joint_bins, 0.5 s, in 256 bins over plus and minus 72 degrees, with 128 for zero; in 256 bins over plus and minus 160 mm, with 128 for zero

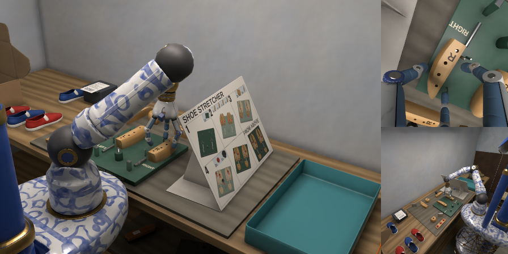R joints 47 50 72 109 -49 71 -45, 461 19 80, -14 -2 -99, 1 100 -3, 78, tips 0 -45 147, 39 23 147, -44 27 146. Torso joints 521. Base. Camera -499 -753 754, 74 51 -45, 58 -82 3

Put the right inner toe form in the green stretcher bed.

136 111 125 143 111 86 182 136 128 128 128 128 128 128 130 124 128 127 128 128 128
